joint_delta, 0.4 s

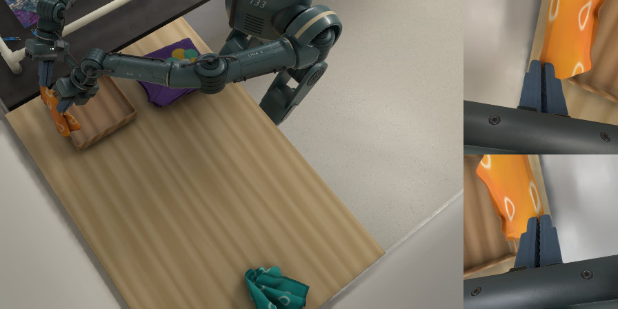R joints 83 36 -75 67 -94 55 -70, 694 -187 990, 55 40 -73, 80 -1 60, 2. L joints 94 -10 -97 36 78 -56 -41, 695 -85 986, 58 -18 -79, -81 0 -59, 3. Torso joints 360. Base. Camera 789 751 2298, -28 -30 -91, -80 60 4

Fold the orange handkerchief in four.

R467506497506475437490502 L486506441521482566548498
